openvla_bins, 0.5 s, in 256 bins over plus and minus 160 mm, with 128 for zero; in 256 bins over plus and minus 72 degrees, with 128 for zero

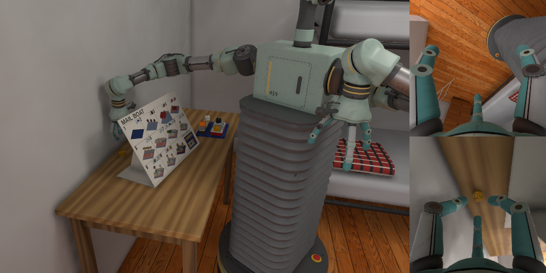R -384 -7 1370, -4 86 51, 49 46 -74, 45, tips 0 -31 146, 26 15 147, -26 15 147. L 363 35 784, -2 90 44, -73 -31 61, 142, tips 0 82 147, 71 -41 147, -71 -41 147. Base. Camera 714, 2 -90 -44

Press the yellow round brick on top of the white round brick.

125 145 134 128 133 131 81 128 128 128 128 128 128 128 128 128 128 128 128 128 128 128 255 128 128 128 128 128 128 128 128 128 128 128 128
